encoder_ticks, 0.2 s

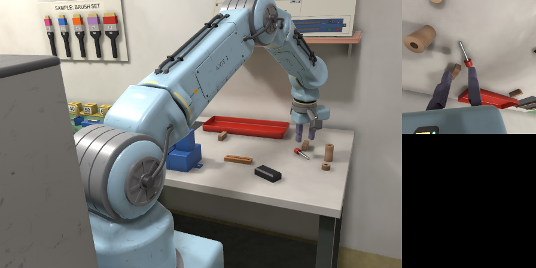R joints 11 60 -4 66 -4 59 -80, 715 -136 61, 9 8 -99, -70 72 -1, 32. Torso joints 528. Base. Camera -285 -308 454, 84 42 -35, 43 -90 -5
2177,2730,2001,2798,1998,2725,1133,32,528,0,0,2048

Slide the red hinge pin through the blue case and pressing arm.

2180,2735,2007,2796,1994,2723,1119,18,528,0,0,2048
